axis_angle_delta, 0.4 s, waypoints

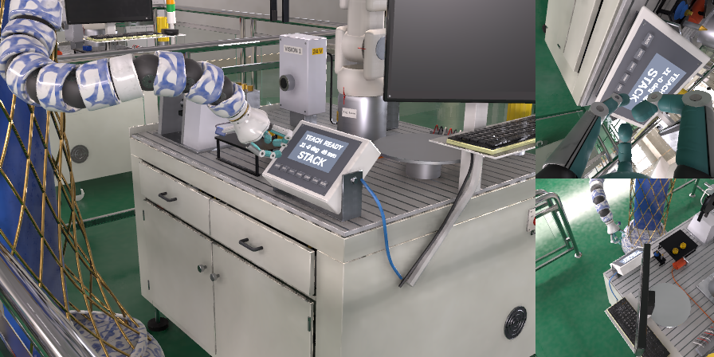R 682 -174 348, 47 50 -72, 52 50 69, 9, tips 0 0 147, 17 9 109, -16 10 108. Camera 916 -1732 804, -15 94 -32, 99 16 -1

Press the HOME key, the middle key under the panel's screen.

position: -0.2 -0.2 0.4; rotation: 0.47 0.21 0.85 0.3; gripper: 1.0; thumb: 0.0 0.0 0.0; index: 0.0 0.0 0.0; middle: 0.0 0.0 0.0
